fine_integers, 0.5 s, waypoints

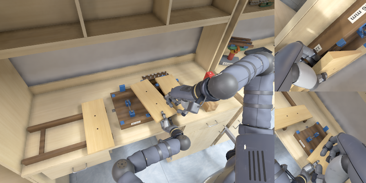R 361 -82 1135, 0 0 -100, 100 0 0, 10, tips 18 29 106, 18 65 108, 6 43 74, -10 40 66, -22 39 59. L 488 -204 860, 85 -46 26, -25 8 96, 12, tips 15 -36 123, 21 -63 126, 4 -63 125, -13 -59 121, -27 -61 109. Base. Camera 194 279 1624, 50 -47 -72, -68 -73 1
36050,-8183,113510,-22195,-22212,-82,1019,1753,2908,10629,1770,6525,10784,616,4330,7421,-985,3991,6605,-2169,3907,5943,48847,-20386,85996,11908,6675,9500,1189,1479,-3605,12343,2066,-6337,12576,415,-6250,12498,-1270,-5913,12059,-2727,-6060,10854,0,0,0

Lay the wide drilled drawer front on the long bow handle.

36027,-8115,113505,-22201,-22213,-72,999,1748,2924,10633,1767,6528,10778,611,4332,7432,-988,3983,6602,-2118,3899,5896,49275,-20514,84224,12951,6006,8744,0,1808,-7180,10440,1973,-3666,11478,445,-5246,12062,-1227,-5501,11919,-2734,-6052,10855,2,0,0
